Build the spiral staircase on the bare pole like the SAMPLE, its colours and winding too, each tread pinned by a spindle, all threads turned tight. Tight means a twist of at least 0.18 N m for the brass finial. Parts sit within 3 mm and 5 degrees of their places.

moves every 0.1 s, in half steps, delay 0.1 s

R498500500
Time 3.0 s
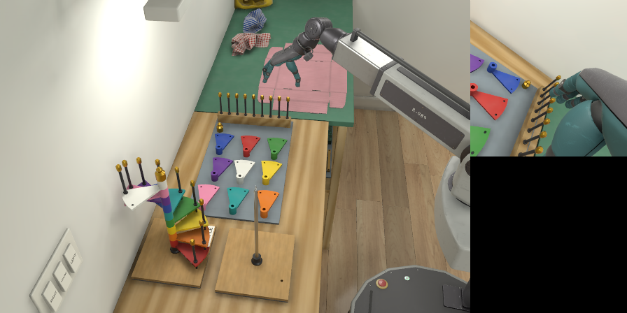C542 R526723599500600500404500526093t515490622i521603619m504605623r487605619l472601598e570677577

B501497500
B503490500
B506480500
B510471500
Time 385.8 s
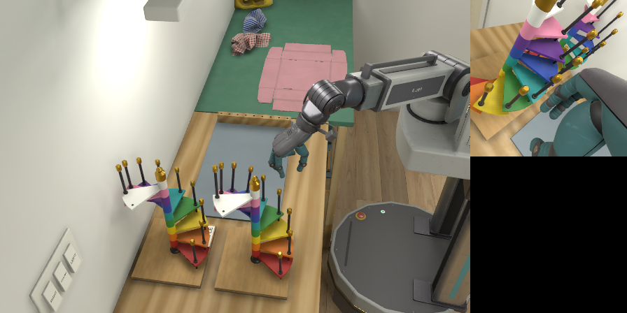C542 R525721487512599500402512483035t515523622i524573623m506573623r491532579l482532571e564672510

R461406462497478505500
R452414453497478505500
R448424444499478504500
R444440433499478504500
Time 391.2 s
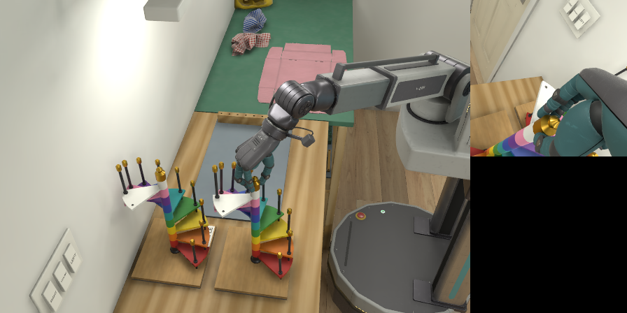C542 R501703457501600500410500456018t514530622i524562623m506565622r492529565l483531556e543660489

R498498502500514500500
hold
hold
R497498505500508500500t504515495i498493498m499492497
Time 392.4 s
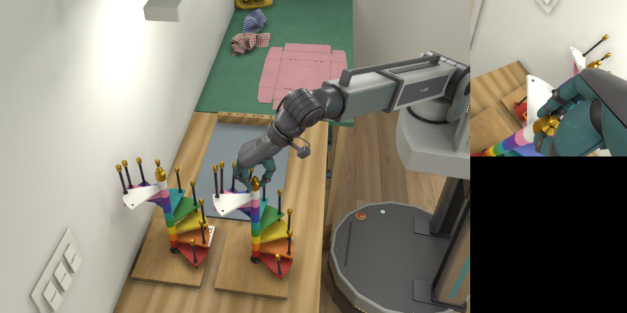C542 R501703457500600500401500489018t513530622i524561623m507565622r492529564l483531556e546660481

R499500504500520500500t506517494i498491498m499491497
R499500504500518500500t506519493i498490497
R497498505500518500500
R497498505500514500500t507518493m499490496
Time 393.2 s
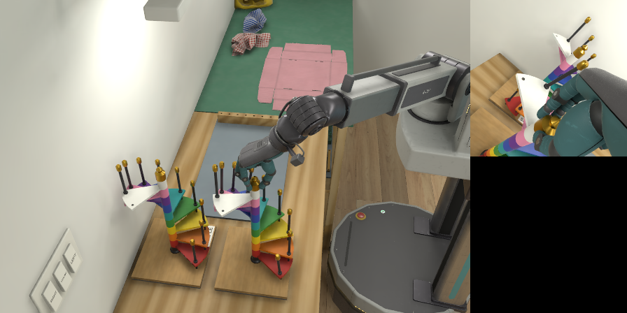C542 R501703456500600499401500511016t516532621i524560622m505565622r492529564l483531556e546660475

R499498506500506500500
hold
hold
R498498502500500500500
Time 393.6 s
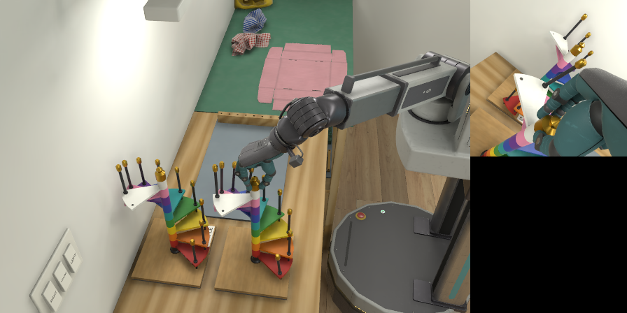C542 R501703456499600499401500514016t515532621i524560622m505565622r492529564l483531556e546660475

hold
hold
hold
R498500502
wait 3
Rt503516494i498493498
R499498504t502508498i499496500m500495499r500500499
R498498509t501500500i501500500m500501500r500501500
Rt500499500i500500499r499500500
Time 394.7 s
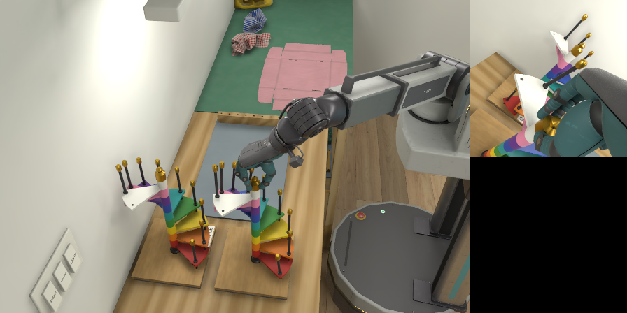C542 R501703456499600499401499514016t515532621i524560622m505565623r492529564l483531556e546660474

Ri500500499r500500499
Rt499500500i499501500m500501500r500500499
Rt500499500m500502500
Rt499495500i500505500m500505500r500500501l500500501
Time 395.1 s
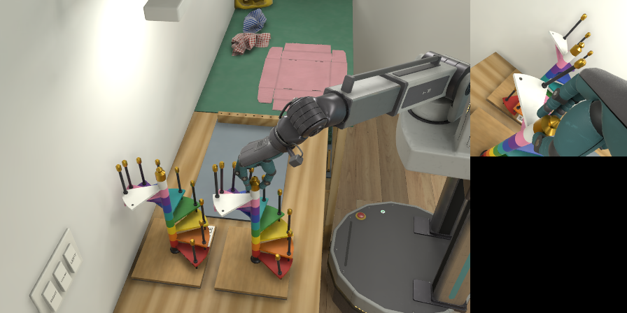C542 R500703457499600499401499514020t515530622i524562622m505566623r492529564l483531557e546660475

Rt499494500i500507500r499501505l500499505
Rt500495500i500507500m501502500r499501506l500500509
Rt500498500m501501500l500499508
Rr500500506l500501507
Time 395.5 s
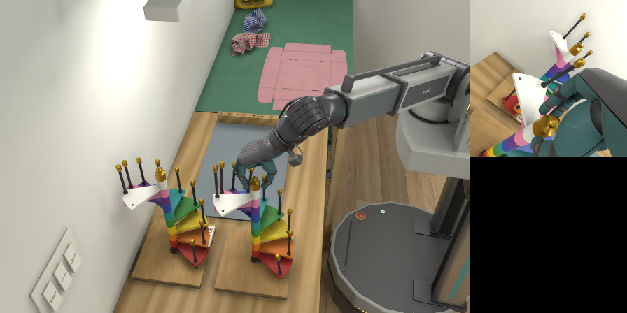C542 R500703457499600499401499514031t515524622i524569623m506571623r492529569l483531561e546660475

Rr500500505l500501505
Rr500501503l500502505
Rr500501502l500501502
Ri500501500r500501502l500501503
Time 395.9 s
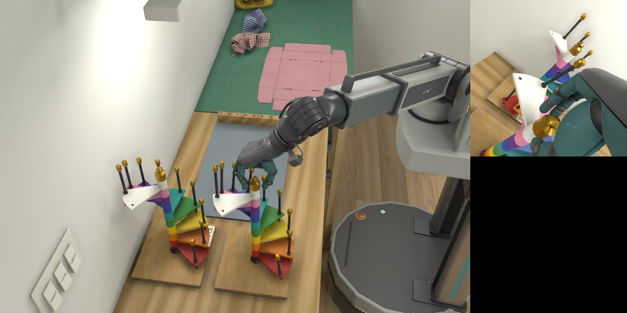C542 R500703457499600499401499514032t515524622i524571623m506571623r492531577l482532569e546660475

R499500504500498498500t500502500
R499500504500492498500t501507499i499498500m500497500r500500499l501500500
R498498502500474500500t500501500i499500500m500499500r499500500l500500501
R498498502500452500500t500503500i500499500m500499500
R499498504500434500500t500498500m500501500
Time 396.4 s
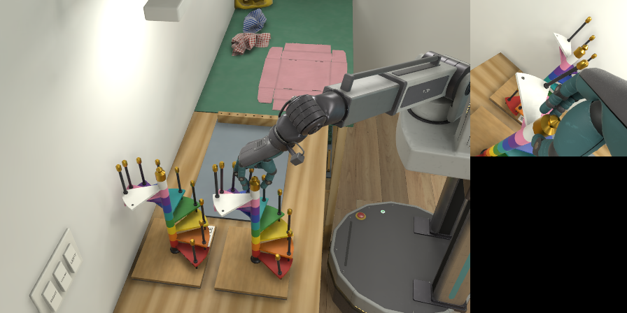C542 R501703457500600499400500505027t515528621i523570623m506569623r492531578l482532570e546660477

R499498504500424500500t500498500
R499498504500420500500
R500500502500418498500
R500500502500416498500
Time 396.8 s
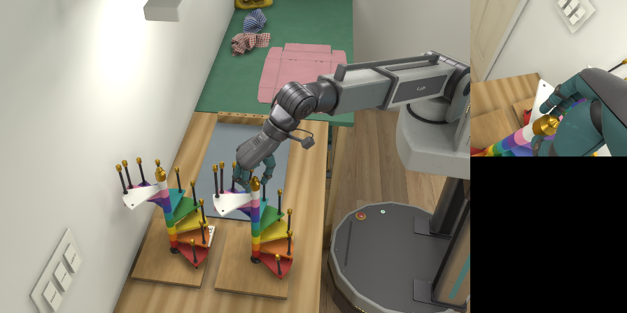C542 R501703457500600501412501453030t515525622i524570623m506570623r491531579l481532571e542660489

R499500504498418498500
R497498505498424498500
R497498505498434498500
R498500502500456500500
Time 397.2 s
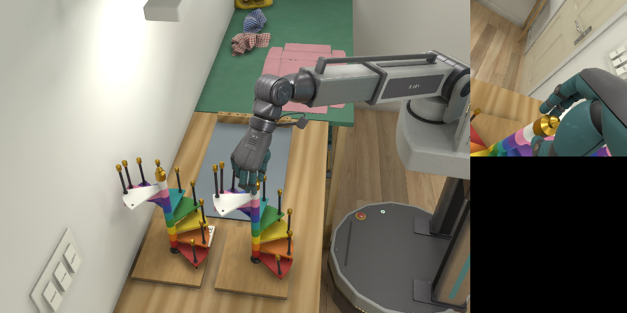C542 R501703457500600501454501411030t515525622i524570623m506570623r491531579l481532571e530660497

R500500502500482500500
R500498502500496498500
hold
hold
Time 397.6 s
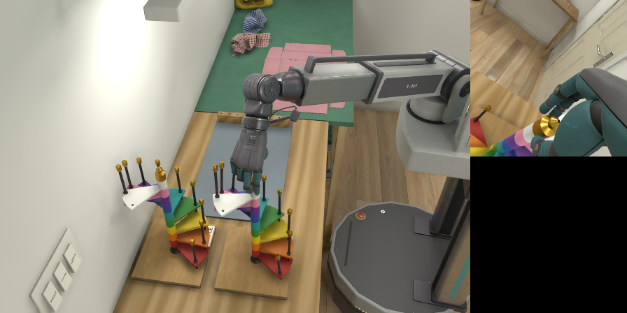C542 R501703457500600501472501404030t515525622i524570623m506570623r491531579l481532571e526660498

R497500503
hold
R497500503
hold
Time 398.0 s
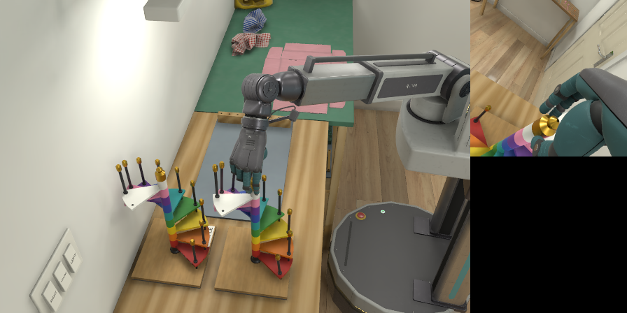C542 R501703457501600501472501404030t515525622i524570623m506570623r491531579l481532571e525660498

hold
Ri500501500
Rt500503500i500498500m500497500
Rt500504500i500496500m500496500
Rm500496500
Rt500504500i500496500m500496500
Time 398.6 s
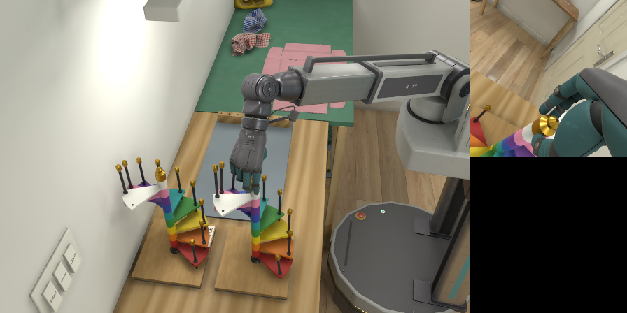C542 R501703457501600501472501404025t515528622i524568623m506567623r491531579l481532571e525660498

Rt500499500i500496500m500496500
Ri500496500m500496500
Ri500496500m500501500
Ri500496499m500501500
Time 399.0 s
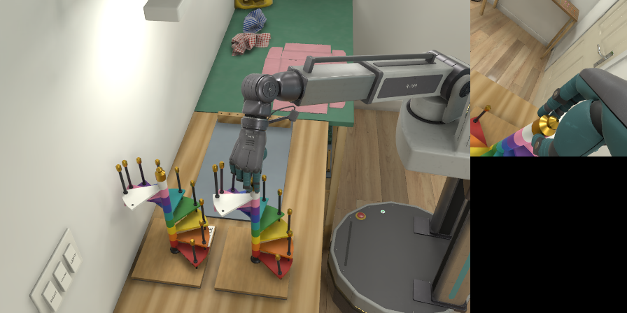C542 R501703457501600501472501404021t515527622i524563623m506564623r491531579l481532571e525660498

R499500504i500498500
Rt500504499m500496499r500500499l501500499
Rt501506499i499498500r501499496l502500497
Rt501507498i499497499m500495498l502499496
Rt501507498i499496499r500499496l502499496
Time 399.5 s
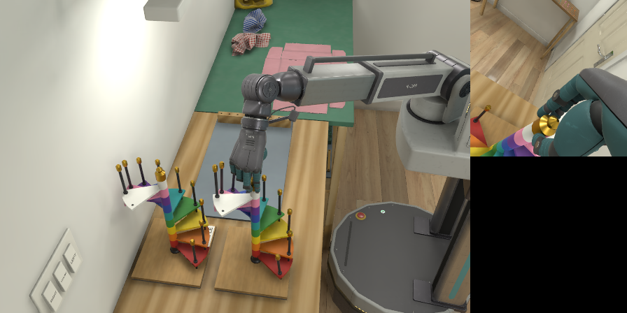C542 R501703457501600501472501404020t515529621i524562623m506564623r491531578l482532569e525660498

Rt500508498i499495499m500495498r500499496l502499496
Rr500499496l501499496
Rr500499496l501499496
R498498502500506500500r500499496l501500497
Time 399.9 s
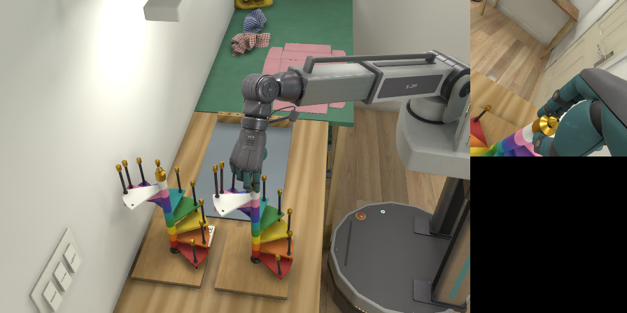C542 R501703457501600501472501404018t515530621i524562623m507564623r492530573l484530564e525660498

R499498504500516500500r500499496l501500497
R499498504500526500500t501508498r500499496
R498498502500532500500m499494498r500499496l500500498
R497498503500536500500t502510497i499495499m499493498r500500496l500501499
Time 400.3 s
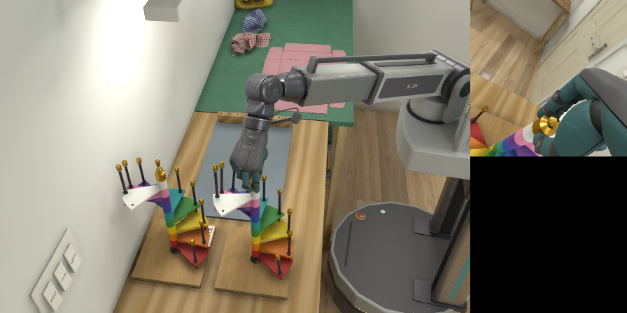C542 R501703457501600501462501408018t514530621i524561623m507564623r492528569l484530560e528660498

R497498505498536500500t504511497m499492498l500501499
R497498505498530500500t505512496m500492497r500500497l500501499
R497498505500522500500r500500497
R497498505500516502500t506511497
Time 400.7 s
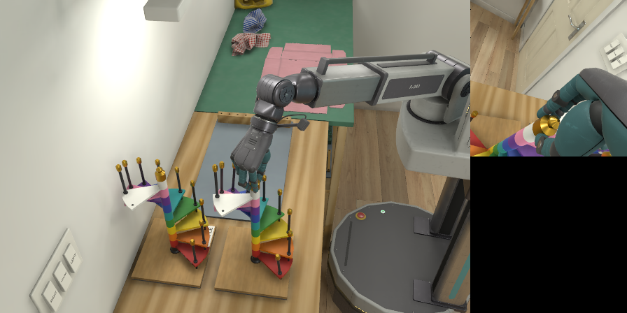C542 R501703457501600500440501420017t512530621i524560622m506564623r492528566l483531557e534660496

R498500502500494500500t507511497r500501498
hold
hold
Rt508511497m499492497
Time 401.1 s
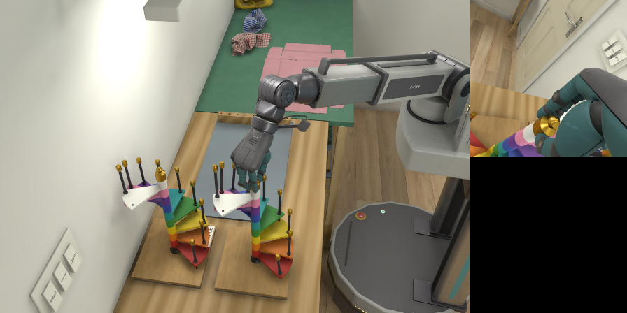C542 R501703457501600500439501420017t512530621i524560622m507564623r492528564l483531557e534660496

hold
R497498505500504500500t509516494i498493498m499489496
R497498505500510500500t509520492i498491497m499488495
R497498505498510500500
R497498505498506500500m500488495
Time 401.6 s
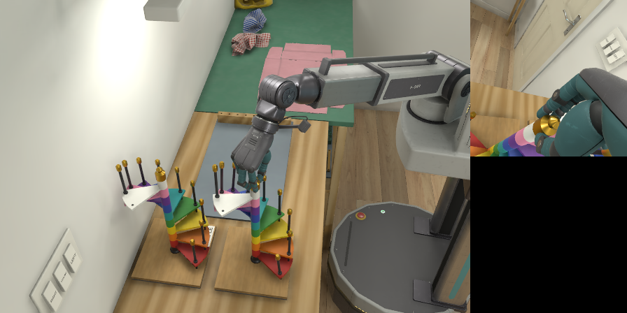C542 R501703457501600500437501422016t512531621i524560622m505564623r492529564l483531557e534660496

R497498503500504500500i497490497
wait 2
Rt506512496i498494498m500493497
Rt501502500i500499500m500499500r500500499
Rt500499500i500501500m500501500r500500501
Rr499500500
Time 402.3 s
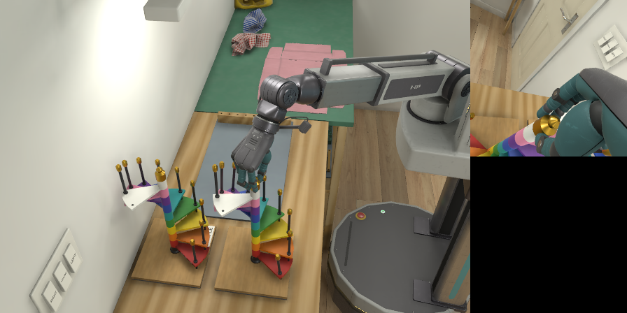C542 R501703457501600500436501423017t512530621i525561622m506564623r492529564l483531557e535660495

Rt501500500i500501500m500501500r500500499
Rt501500500i500501500m500501500r500500499
Rt501496500i500504500m500504500
Rt502493500i500509500m500507500r500500503l500500502
Rt502494500i499509500l500500509
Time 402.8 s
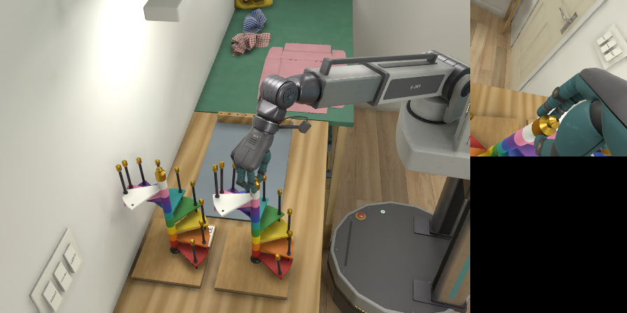C542 R501703457501600500435500424023t512528621i525564623m506566623r492529565l483531557e535660495

Rt502497500m500504500r499502509l500500506
Rl499501509
Rr499500505
R498494502r500501503l500501506
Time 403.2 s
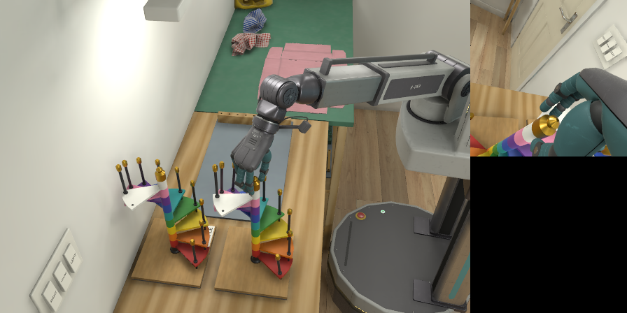C542 R501703457501600500435501424036t514522621i524573623m506573623r492530573l482531564e535660495

R498478502r500501503
R499466504
R499464504l500501502
R498470502
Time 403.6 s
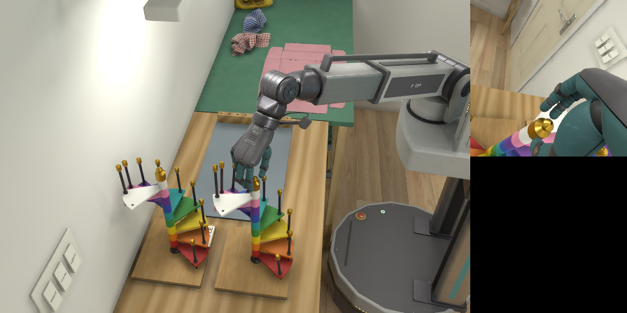C542 R501700457501600500435500424036t515522621i524573623m506573623r492531577l482532569e535657495

R498484502
hold
hold
R492486512495500503500t500502501i500499501m500497500
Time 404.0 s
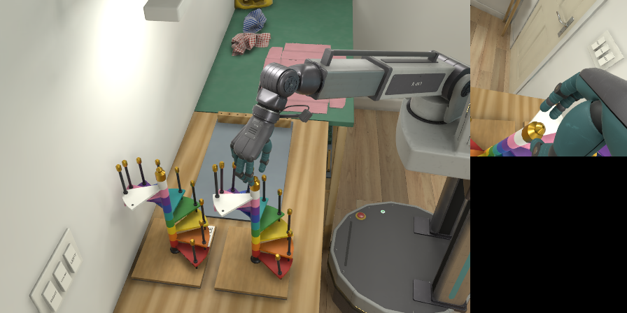C542 R501695457501600500435501424036t515522621i524573623m506573623r492531578l482532571e535653495

R486476528488500509500t500505501i500496501m500493500
R474474555481500517500t500508500i500492500m500491500
R459480579476502520500t500510500i499491499m500495500
R449496590472502523500t500505500i499491499m500495500
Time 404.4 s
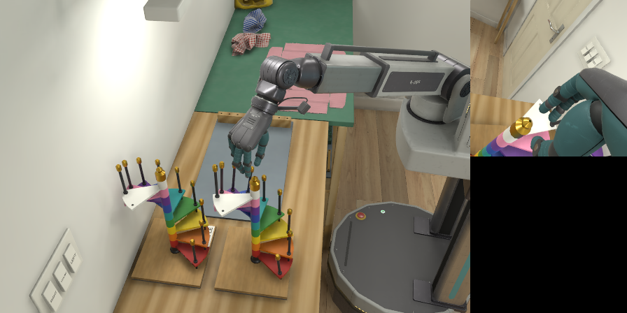C542 R498691463494600492436490424027t515526622i524569624m506567623r492531578l482532571e535653504

R445514582472500523500t500504500i500494499m500495500
R450530559474500522500t500500499i500501500m500499500
R458540532479502517500t501507498i500499500m500497499r500500498l501500499
R473536506488502511500t500501500i500502501m500499500r499500500l501500500
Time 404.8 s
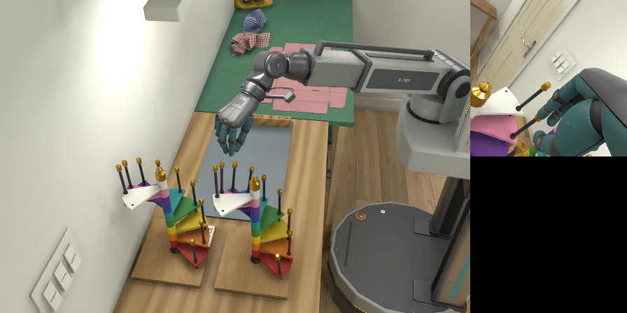C542 R486693478478594472439465429014t515533622i524561622m506561623r492531578l482532571e533664524

R483524489t500499500m500499500
R490512484t501507498i499496499m500495498r500499498l501500499
R494504483t500500501i500498500m501500500r501500500l500500501
R496500482t500503499i500497499m500498499r500500499l501500500
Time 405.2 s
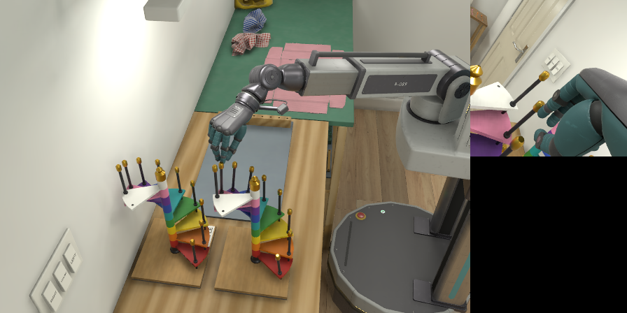C542 R481699477473591468440458431010t515535621i523562623m506559622r491531578l482532570e531671524

R494498483t501509497i499495499m500496499r500499497l501500498
R495498485t500498501i500502501m500502501r499500500l500501501
R495500487t500499501m500501501
R496500493t499493502i501503500m500504501r500501501
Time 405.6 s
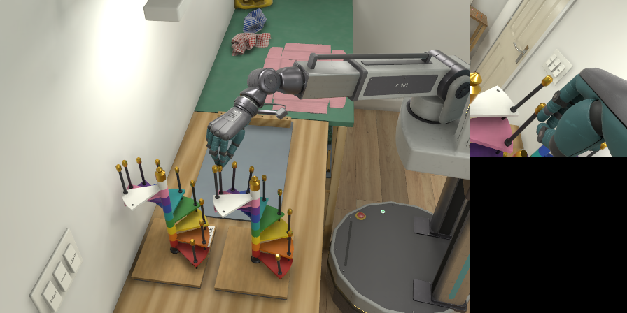C542 R481699473474591468440458431000t516542620i523557622m506556622r491531577l482532569e530671521

Ri501500500
hold
hold
R498498500
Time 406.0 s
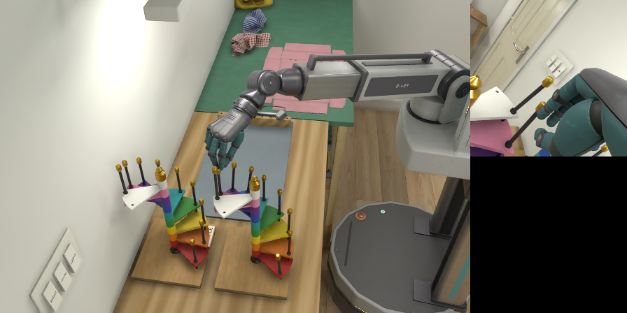C542 R480699471473591468440458431010t515535621i524560622m506560623r491532578l481533570e530671520

R497498497
R497500495
R497500495
hold
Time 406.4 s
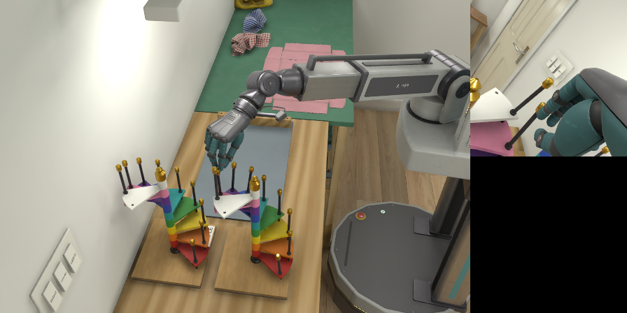C542 R480699470473591468440458431010t515535622i524560622m506560623r491532578l481533570e529671519

hold
hold
R498498500
hold
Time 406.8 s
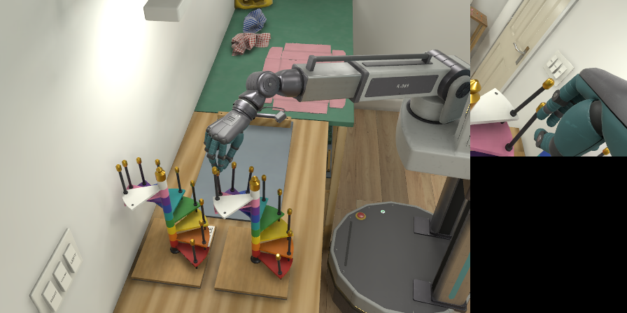C542 R480699470473591468440458431010t515535622i524560622m506560623r491532578l481533570e529671518

R498500500
R498500500
hold
hold
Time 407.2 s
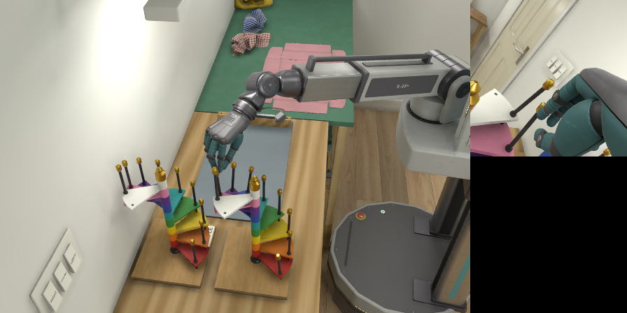C542 R480699469473591468440458431010t515535622i524560622m506560623r491532578l481533570e529671518

hold
R500498508
R503496514
R504492518
R506486517
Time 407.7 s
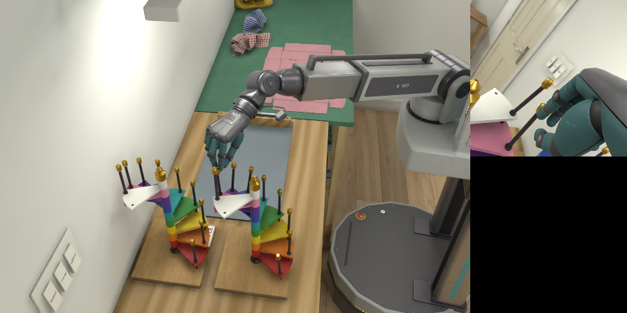C542 R480698471473591468440458431010t515535622i524560622m506560623r491532578l481533570e529671519

R506480517
R505480515
R502486510
hold
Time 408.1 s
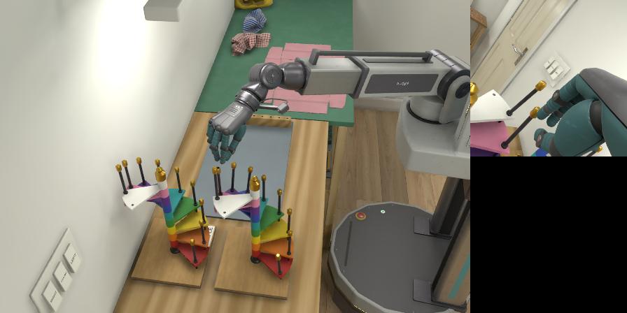C542 R482695473473591468440458431010t515535622i524560622m506560623r491532578l481533570e531668521

R498498502
hold
R498498502
R499486504505500495500
R498474502510500490500
R492466494517500486500
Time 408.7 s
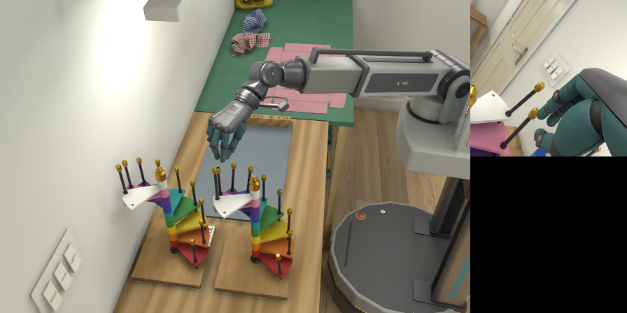C542 R482693473475592469440460431010t515535622i524560622m506560623r491532578l481533570e530665521

R482462484522500481500
R476468475526500478500
R475476471528500477500
R478494474526500480500
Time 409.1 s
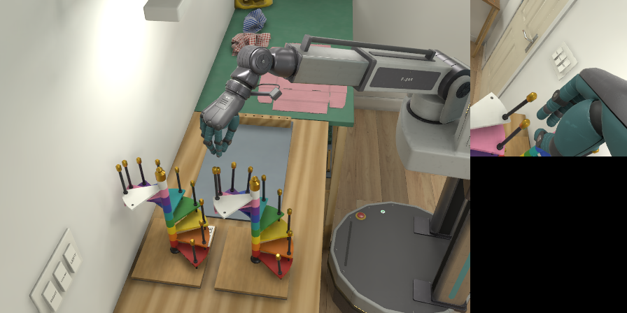C542 R480687471485597481436476427010t515535622i524560622m506560623r491532578l481533570e522652512

R483510477521500483500
R490522484512500489500
R497522488505500495500
R503514487
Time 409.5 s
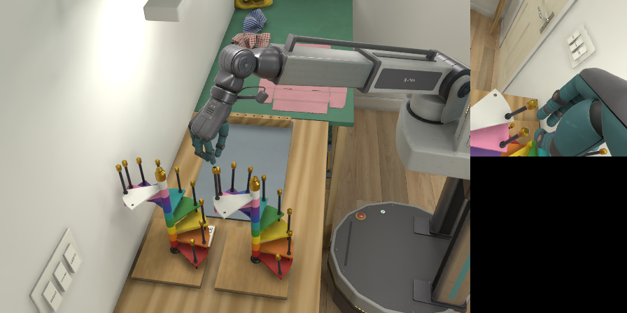C542 R476688465500600499434499425010t515535622i524560622m506560623r491532578l481533570e512646501

R505506485
R504500483
R503500485
R503500487
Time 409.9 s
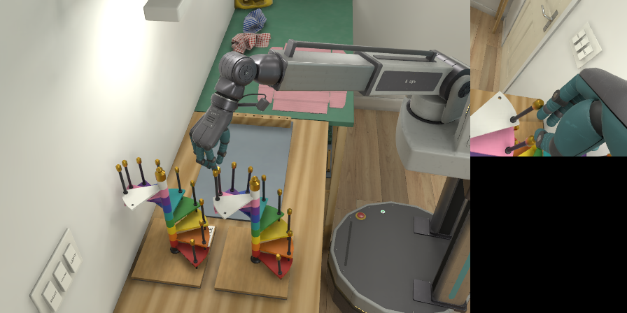C542 R477690462501600500434501425010t515535622i524560622m506560623r491532578l481533570e513648498

R503498487
hold
hold
R500500502
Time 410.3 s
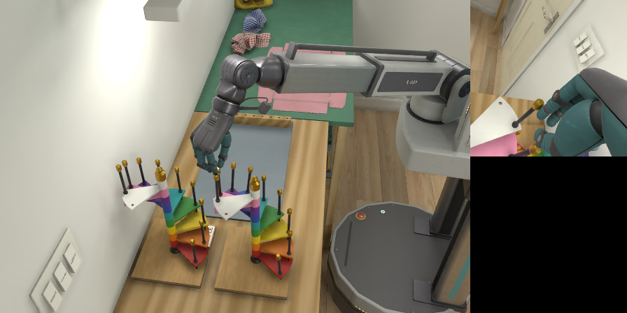C542 R478690459501600500434501425010t515535622i524560622m506560623r491532578l481533570e513648495

Ri499501500
hold
hold
hold
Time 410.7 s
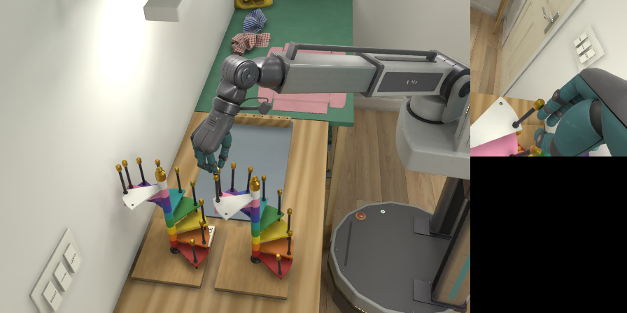C542 R478690459501600500434500425010t515535622i523560622m506560623r491532578l481533570e514648495

R498498500
R500498498i501500500
R500500498
R500500498
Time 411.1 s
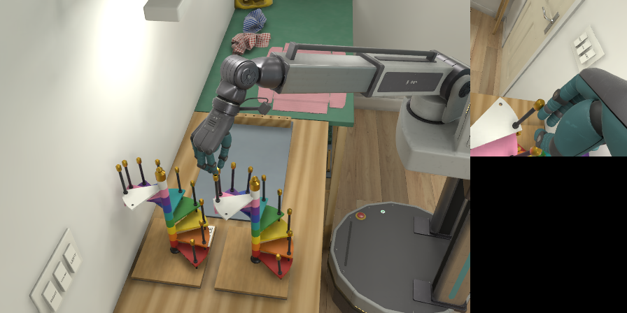C542 R478690458501600500434500425011t515535622i523560622m506560623r491532578l481533570e514648495

hold
Ri500499500
hold
Ri500501499
